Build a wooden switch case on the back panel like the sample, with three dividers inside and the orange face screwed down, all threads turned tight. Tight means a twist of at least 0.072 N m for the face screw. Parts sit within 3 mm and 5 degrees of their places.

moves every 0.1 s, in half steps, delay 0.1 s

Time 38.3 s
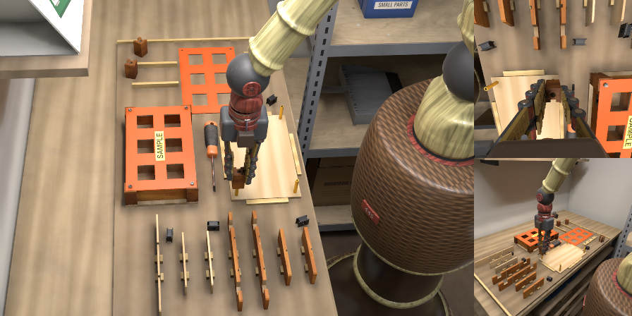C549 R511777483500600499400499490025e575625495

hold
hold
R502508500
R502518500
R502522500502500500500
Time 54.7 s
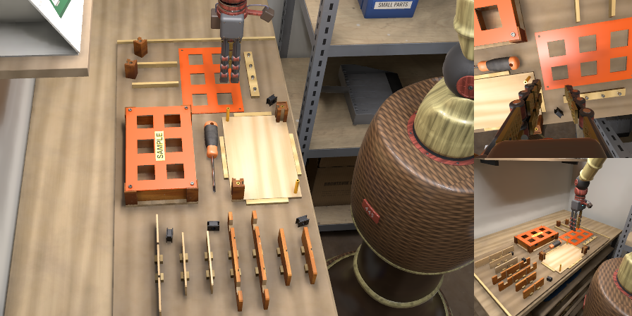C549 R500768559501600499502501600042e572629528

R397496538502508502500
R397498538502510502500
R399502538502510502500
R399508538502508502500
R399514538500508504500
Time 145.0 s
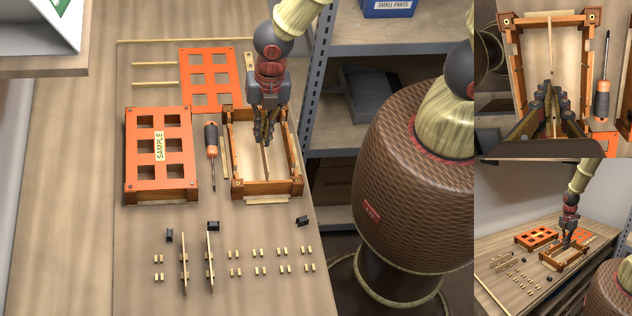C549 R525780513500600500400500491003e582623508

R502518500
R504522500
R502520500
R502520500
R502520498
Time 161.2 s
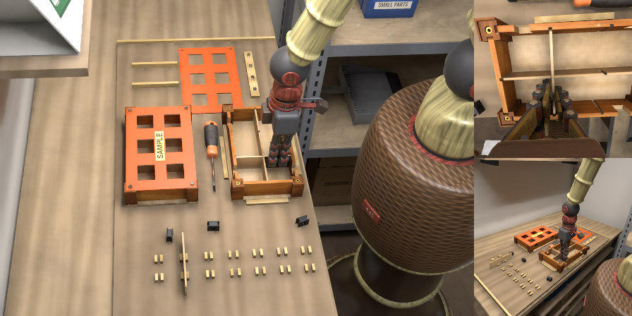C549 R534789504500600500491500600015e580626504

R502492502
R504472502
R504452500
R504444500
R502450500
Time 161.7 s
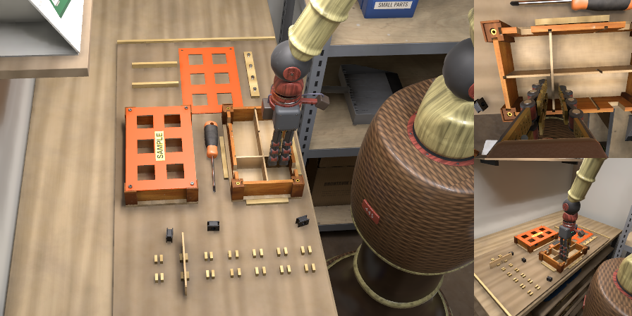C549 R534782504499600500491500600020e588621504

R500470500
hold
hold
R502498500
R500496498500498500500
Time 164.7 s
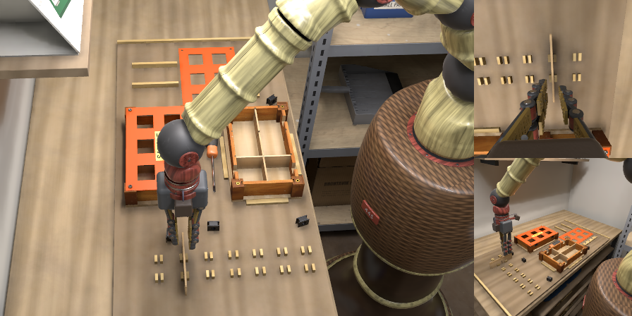C549 R483781443500600500400500490020e556642474

hold
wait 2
R502510502
R504524502
R504530502
R502526502500500502500
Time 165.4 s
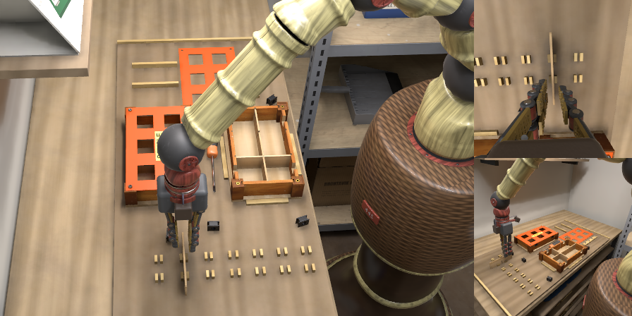C549 R483787443500600500400500491020e554644473

R502524502
R502522502
R502512502
hold
hold
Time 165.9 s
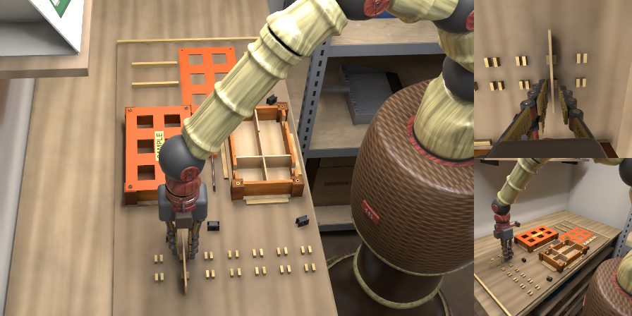C549 R483791443500600500400500490020e553647473

R502498502500500500480
hold
Re486498493
R502496500
hold
hold
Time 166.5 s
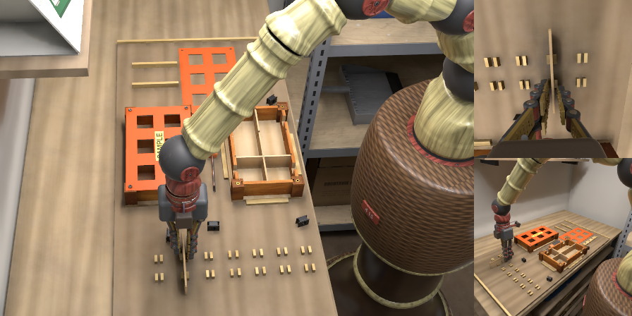C549 R483791443500600500400500491004e552647472

hold
R502496502
hold
hold
R502472502
R502446502
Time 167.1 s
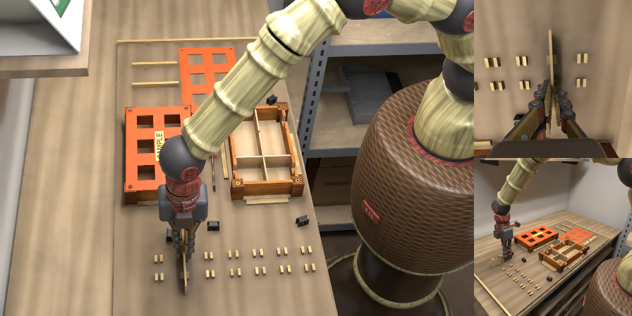C549 R483789443500600500400500490004e553645473

R502428502
R504426504500502500500
R513432521500512500500
R525446544500524500500
R543462573500540502500
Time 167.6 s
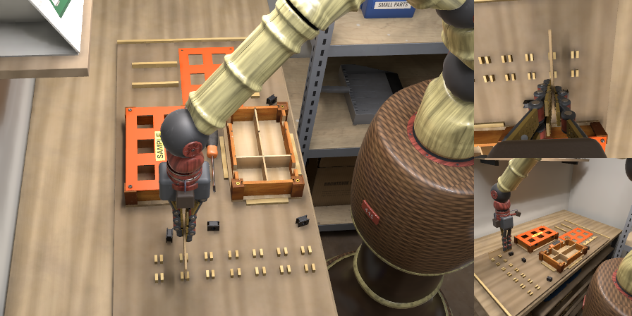C549 R485773446499600500400499497004e562634478

R556474594502552504500
R564484602502556504500
R562488602502558504500
R562492602504558502500
R562494602506558502500
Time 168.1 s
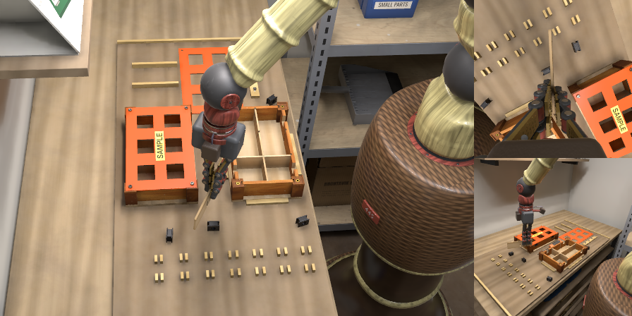C549 R500768471495600501411495545004e577623491

R562496602506558502500
R563498604506558502500
R563502604506558502500
R562506602506558502500
R564510602506558500500
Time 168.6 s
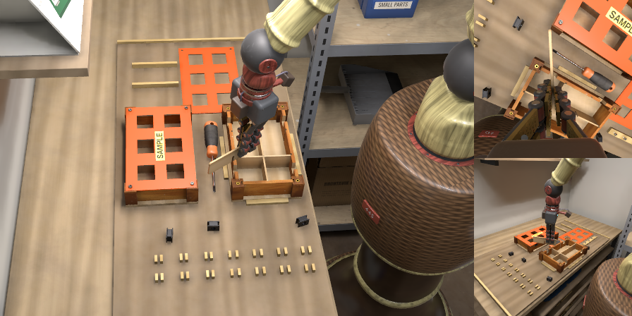C549 R517768499494600507448491585004e589618501

R560512600508558501500
R553514586508550501500
R542516567506540500500
R525522542504524500500
R513530519
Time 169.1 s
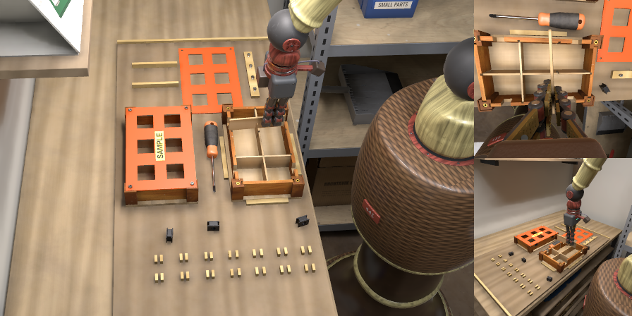C549 R531772522498599512490487599004e592619507

R504520506502502500500
hold
hold
hold
hold
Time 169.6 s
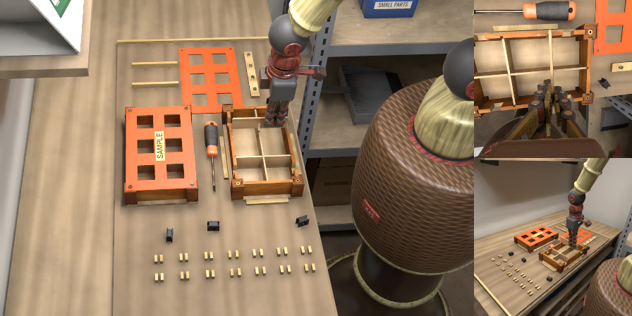C549 R532776523499599513492487599004e590620507

hold
R502498498
hold
hold
hold
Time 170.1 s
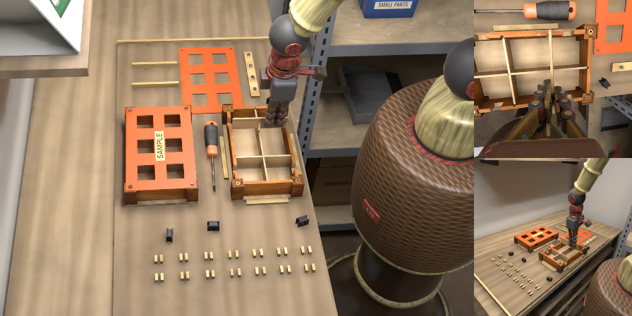C549 R532776523499599513492487599004e590620507

R504502500
R504506500
R502506498
R502504498
R502502496
R502500496
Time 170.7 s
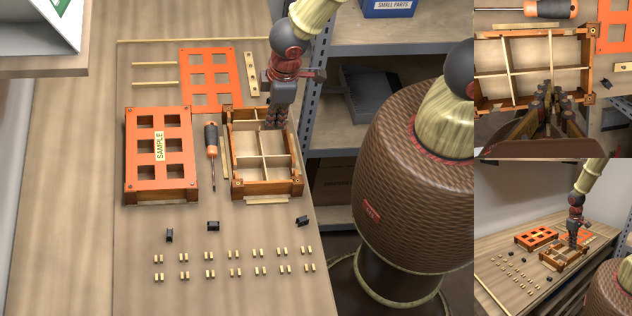C549 R532778523499599513492487599004e589621507

R504500500492498499500
R504500504484498497500
R501502508482500497500
R499504508484500499500
R500502504490500501500
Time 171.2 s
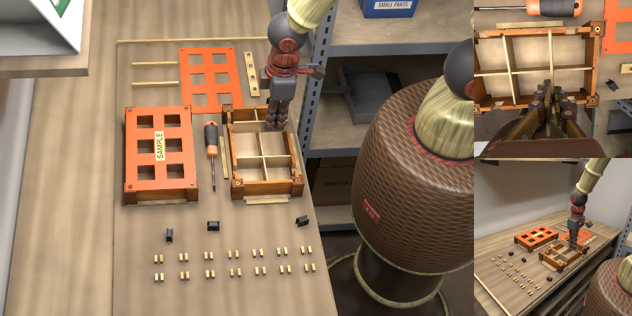C549 R532779523500600503491497600004e586621512

hold
hold
hold
hold
R502504500
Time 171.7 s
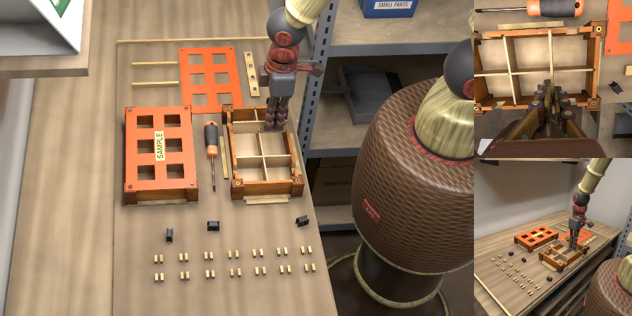C549 R532780524500600500491500600004e586621512

R502512500498500500500
R502514500
R502510500500500500500
R504506498
R504504498
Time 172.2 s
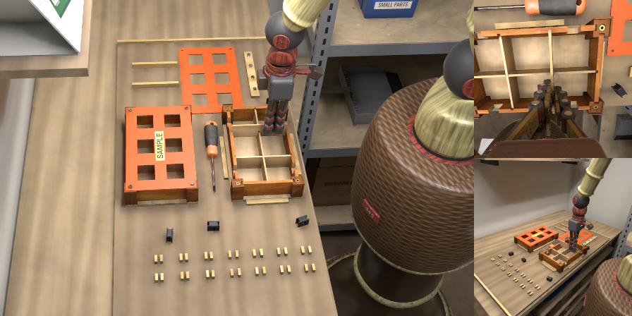C549 R532783524500600499491501600004e583623513

R504502498
R502500498
R502498500
R502498502
R504500500
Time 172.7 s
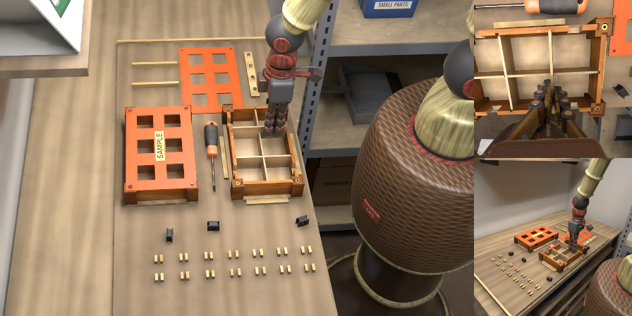C549 R532784524500600499491501600004e582624513

R504500498
R504500498
hold
hold
hold
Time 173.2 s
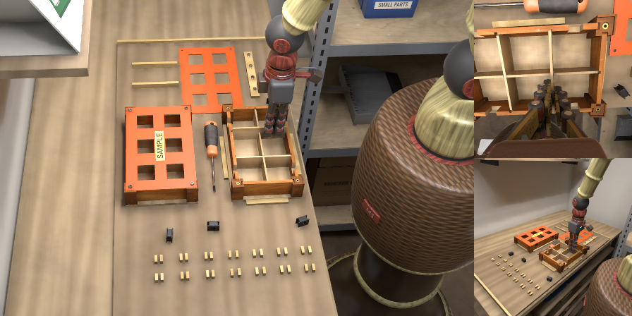C549 R532785524500600499491501600004e582624513

hold
hold
R504496498
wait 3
R502508500
R502518500
R502518500
R502510500
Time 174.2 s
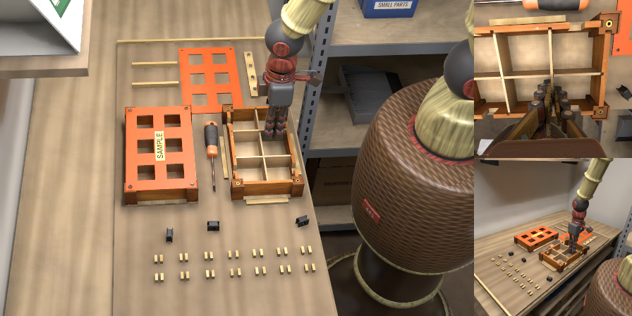C549 R532788524500600499491501600004e579626514

R504504498
R504498498
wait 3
R502498500500500500514
hold
hold
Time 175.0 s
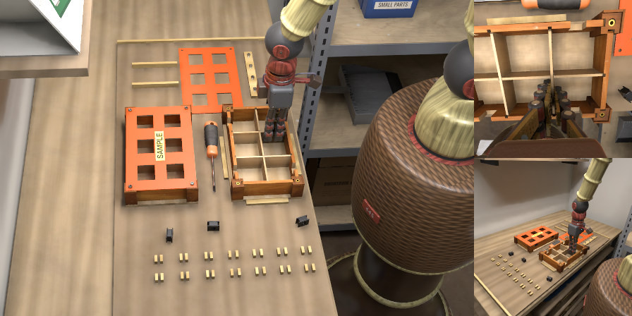C549 R532789524500600499491501600004e579626514

hold
hold
hold
hold
hold
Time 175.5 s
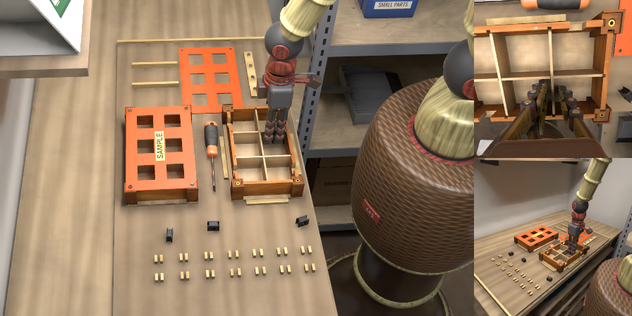C549 R532789524500600499491501600020e579626514

R502494498
R502474498
R502452500
R502442500
R504450498
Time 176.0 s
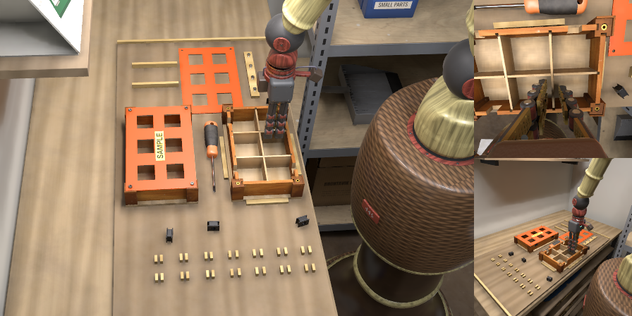C549 R532781524500600500491500600020e585622513

R502470500
R502490500
hold
hold
hold
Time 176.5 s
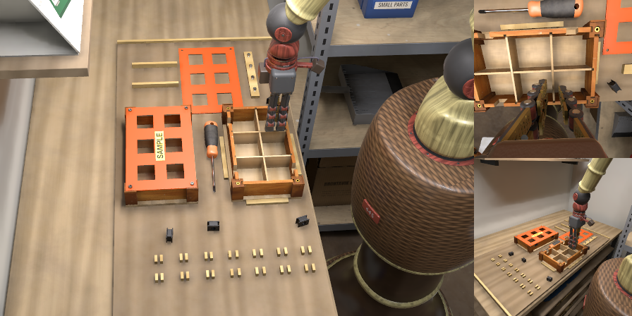C549 R532778524500600499491501600020e588620512

hold
hold
R502494502500498500507
R503486518500488500500
R503474540500478500500
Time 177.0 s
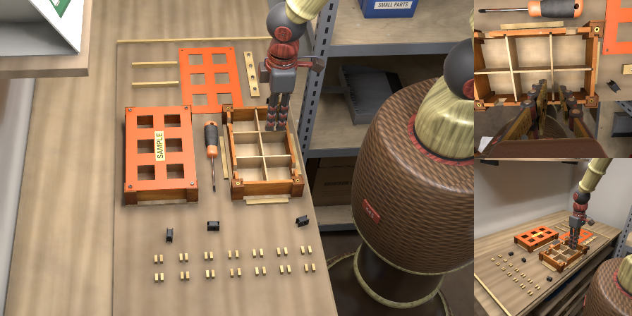C549 R532777525501600499487501599020e588620513

R506464568500466502500
R506466589500454502500
R508490599502448500500
R506520601502448500500
R504546588502454500500
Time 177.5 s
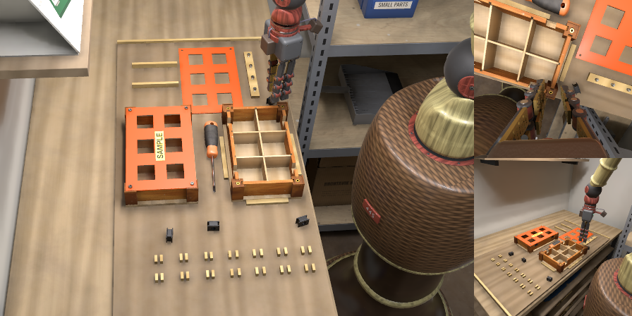C549 R534773549499600499448501586027e590620522

R506558568502462500500
R505554542502474500500
R505540522504486500500
R506520506
R504504500
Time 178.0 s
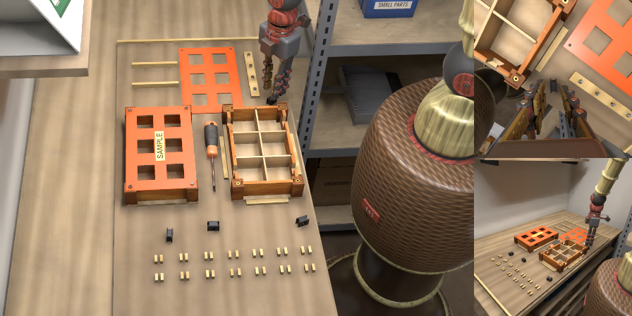C549 R534786560500600500432500573027e582627531

hold
R502498500500500500500
hold
hold
R502512500
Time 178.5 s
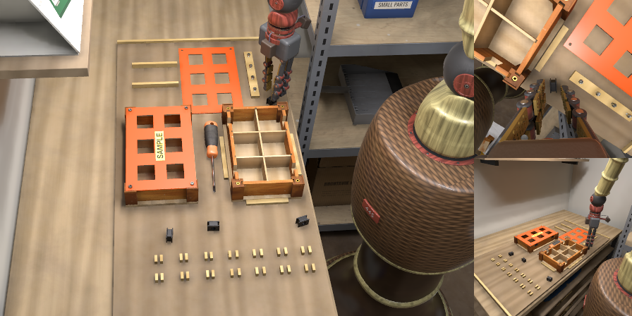C549 R534786560500600500432500573027e582628532

R504528500
R504532498
R502526498
R504516498
hold
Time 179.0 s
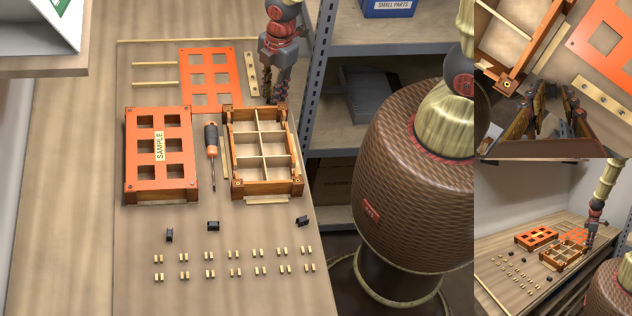C549 R534793560500600500432500573027e577632534

hold
R502494500500500502473
hold
hold
hold
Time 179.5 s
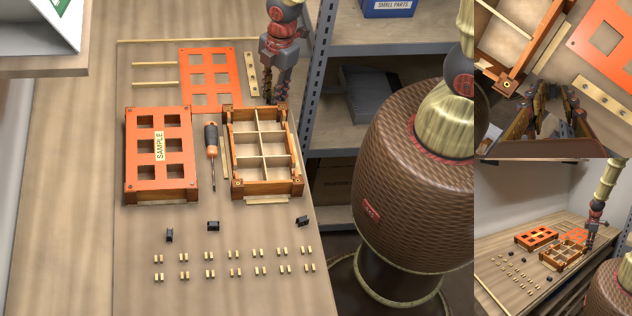C549 R534793560499600500432500573027e578632534

hold
hold
hold
hold
hold
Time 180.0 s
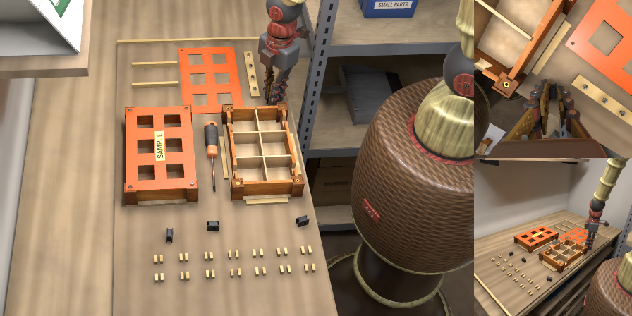C549 R534793560500600500432500573013e578632534

hold
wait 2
R502476498
R502452498
R504434498
R504430498
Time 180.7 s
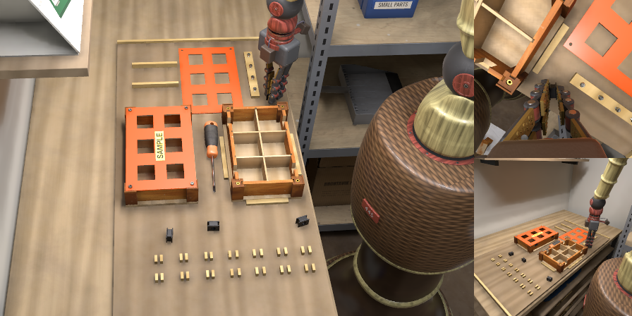C549 R534787560499600500432500573012e583627531

R505432488500488502500
R510442473498472504500
R517458447497448508500
R523478425495426514500
R527490416493416516500
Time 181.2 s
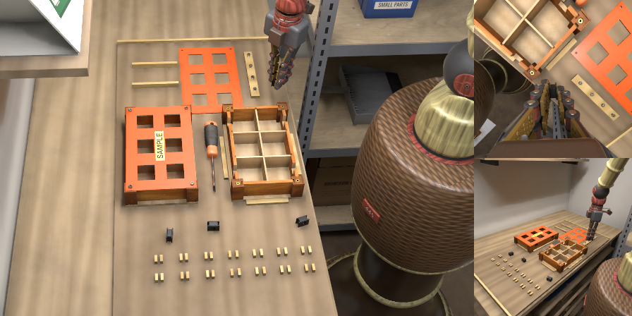C549 R536772552495600498413496550012e596618521

R525494417491418513500
R520506435491434509500
R513520457492454507500
R507528478494476504500
R505530492
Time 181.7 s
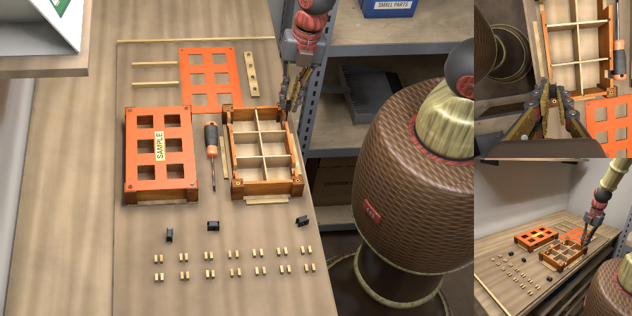C549 R541775534489599487401488493012e599619518

R504518498
hold
hold
hold
R502504500
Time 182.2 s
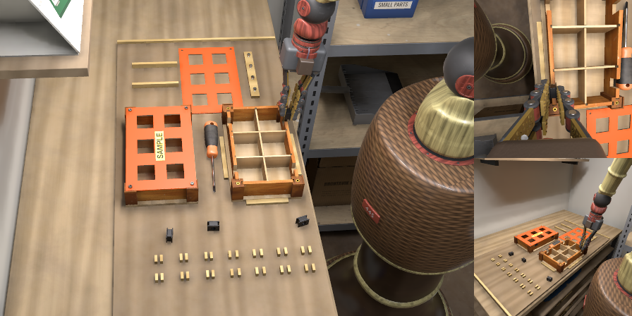C549 R541778534489598487401488492012e598621519

R500508502
R500508500
R502504500
R502502498
R498500498
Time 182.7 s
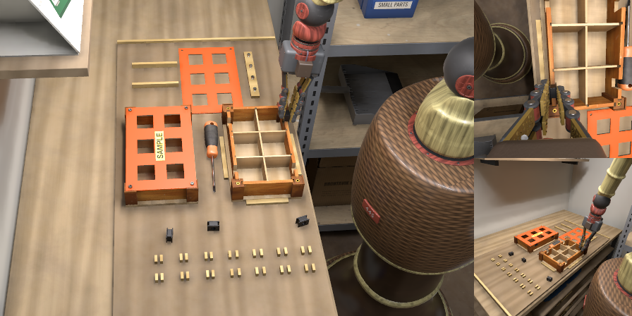C549 R541780534489599487401488492012e596622520

R498500502502500500500
R502500504504500496500
R502500500508500493500
R502500496515500489500
R500502494517498487500
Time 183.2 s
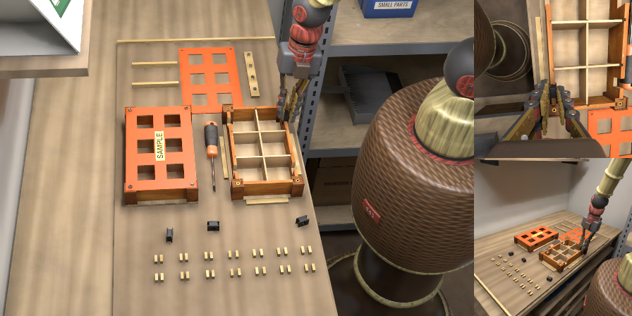C549 R540781535493599491401492492012e592622519

R500502494515498489500
R502500496508500495500
hold
hold
hold
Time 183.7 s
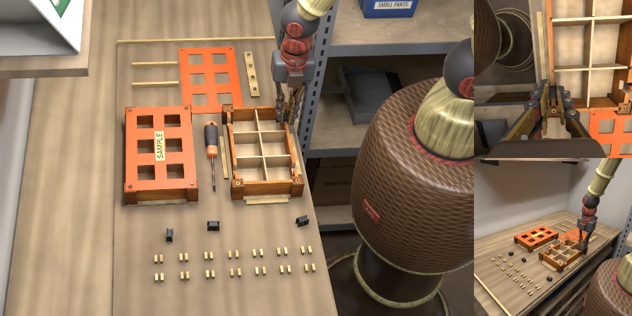C549 R540782534500600500400500491012e589622517

hold
R502504500
R502510500
R502510500
R502508500500500500500
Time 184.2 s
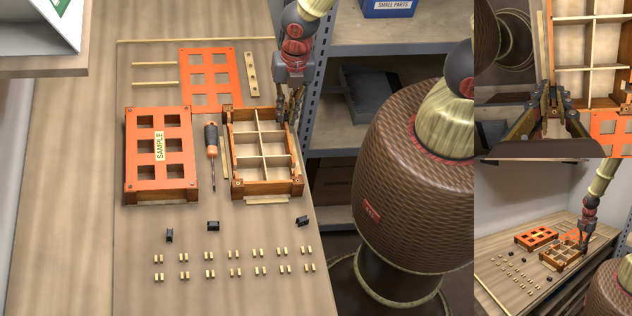C549 R540784534500600500400500491012e587623518

R502504500
R502502500
hold
R504500498
hold
hold
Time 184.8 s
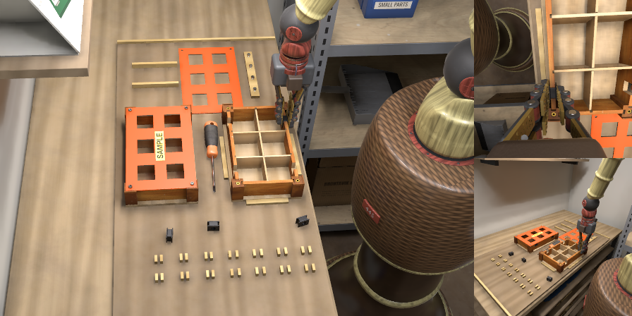C549 R540785534500600500400500491012e586623518

hold
R504500498500500500515
hold
hold
hold
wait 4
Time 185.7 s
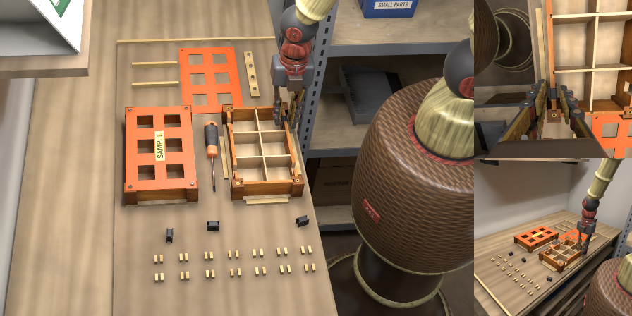C549 R540786534500600500400500491028e586624518

R504492498
R504478498
R502464500
R502460500
R502464500
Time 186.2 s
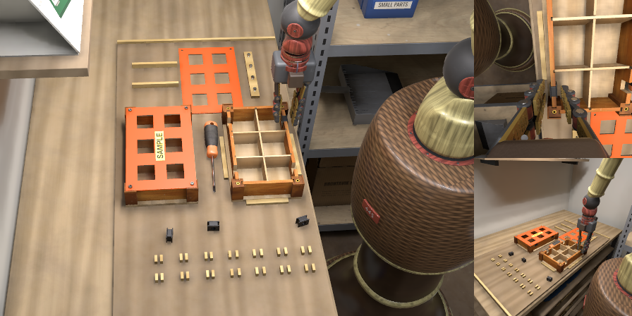C549 R540781534500600500400500491028e591620516

R502478500
hold
hold
hold
hold
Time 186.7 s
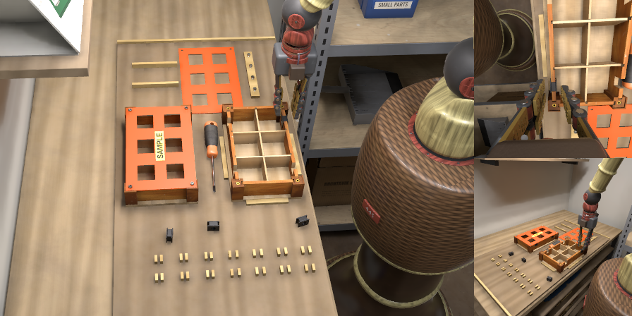C549 R540777534500600500400500491028e593619516

R506488474500512500500
R509478448500528500500
R513470421500542500500
R514466401500552500500
R515468389500558500500
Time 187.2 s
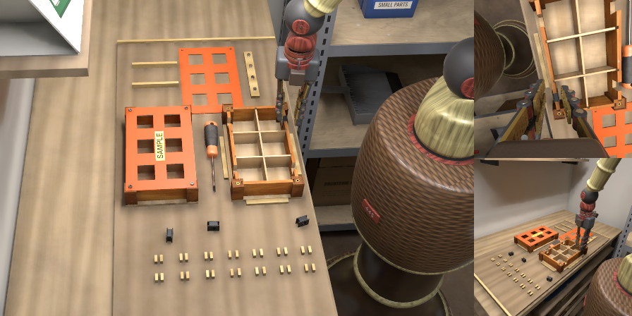C549 R542773521500600500401500515028e600616508

R515476385498562500500
R516490383498562500500
R514504383496562500500
R513524385496562500500
R513538389496560500500
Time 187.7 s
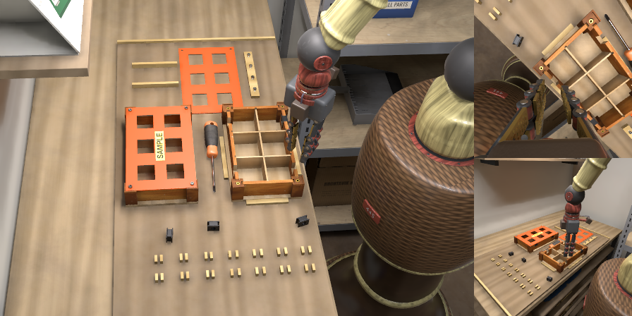C549 R545771489500600501425499567028e602615497

R514548399496554500500
R514552411496548500500
R510546439496534500500
R506538464496520500500
R503520486
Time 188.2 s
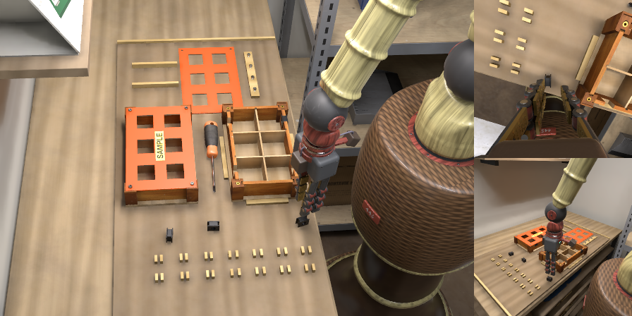C549 R547784466500600501459499591028e591622486

R502506500496502500500
hold
hold
hold
R500498500
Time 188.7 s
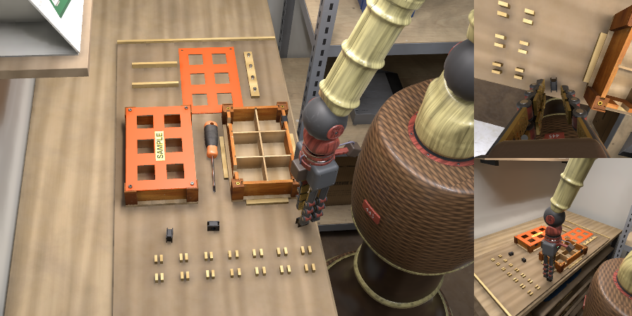C549 R548786465500600499461501592028e590623486

hold
R498498502
hold
hold
hold
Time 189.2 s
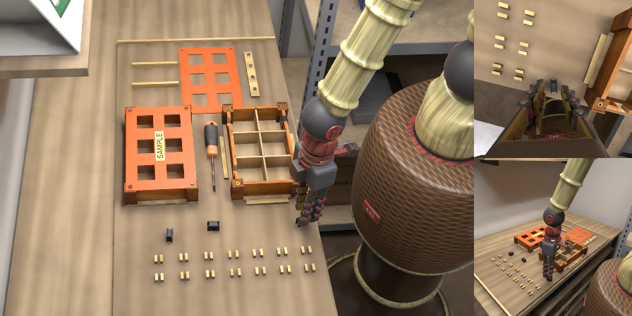C549 R547786465500600499461501592028e589623485

R502512504500502502500
R502528504
R502532502
R500528502
R502516502
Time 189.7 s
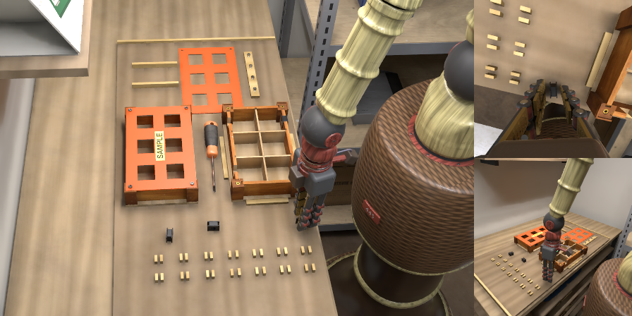C549 R547792465500600499462500592028e584627483

hold
hold
R502496504500500500472
hold
hold
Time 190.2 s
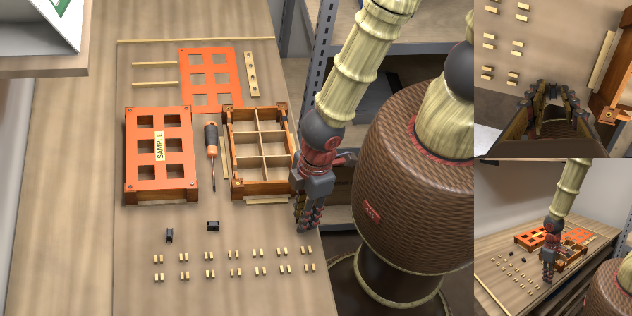C549 R547793465500600499462500592025e584627483

hold
hold
hold
hold
hold
